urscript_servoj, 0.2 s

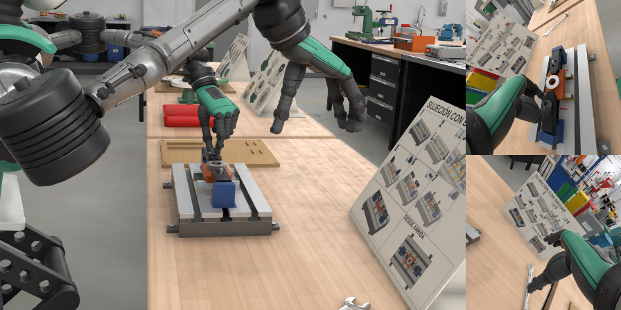R joints 112 90 -73 112 -93 82 -158, 467 -400 258, 0 1 -100, 100 0 0, 96, tips 15 -12 123, 21 106 124, 4 106 125, -13 107 122, -28 104 102. L joints 113 46 -103 107 108 -48 -18, 489 42 106, 1 0 -100, -30 96 -1, 4, tips 16 -34 124, 15 -60 125, 7 -45 63, -10 -42 56, -22 -42 51. Torso joints 204. Base. Camera 32 -1099 437, 39 88 -27, 92 -39 4
servoj([1.9525, 1.5649, -1.2764, 1.9504, -1.6186, 1.4375, -2.7525]) # right
rq_move(0) # right
set_thumb([0.015, -0.012, 0.123]) # right
set_index([0.021, 0.106, 0.124]) # right
set_middle([0.004, 0.106, 0.125]) # right
set_ring([-0.013, 0.107, 0.122]) # right
set_little([-0.028, 0.104, 0.102]) # right
servoj([1.9680, 0.8080, -1.7937, 1.8647, 1.8868, -0.8391, -0.3186]) # left
rq_move(244) # left
set_thumb([0.016, -0.034, 0.124]) # left
set_index([0.015, -0.060, 0.125]) # left
set_middle([0.007, -0.045, 0.063]) # left
set_ring([-0.010, -0.042, 0.056]) # left
set_little([-0.022, -0.042, 0.051]) # left
set_torso([0.204])
set_base([0.000, 0.000, 0.0000])

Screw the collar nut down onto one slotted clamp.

servoj([1.9519, 1.5657, -1.2767, 1.9496, -1.6181, 1.4370, -2.7538]) # right
servoj([1.8298, 0.7093, -1.6423, 1.6436, 2.1331, -1.1124, -0.9250]) # left
rq_move(255) # left
set_thumb([0.016, -0.046, 0.120]) # left
set_index([0.017, -0.048, 0.121]) # left
set_little([-0.021, -0.041, 0.051]) # left
set_base([0.000, 0.000, 0.0001])
